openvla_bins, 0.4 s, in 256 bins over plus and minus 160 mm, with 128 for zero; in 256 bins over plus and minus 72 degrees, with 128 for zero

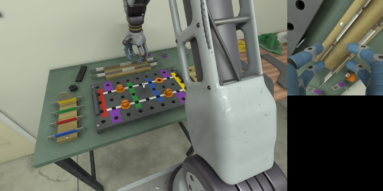R -38 -202 732, -1 64 77, -85 -41 33, 41, tips 19 -28 147, 18 29 147, -18 29 146, -18 -28 147. Camera 461, 0 -68 -73

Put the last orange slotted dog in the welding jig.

143 77 183 130 97 89 84 128 128 128 128 128 128 128 128 128 128 128 128
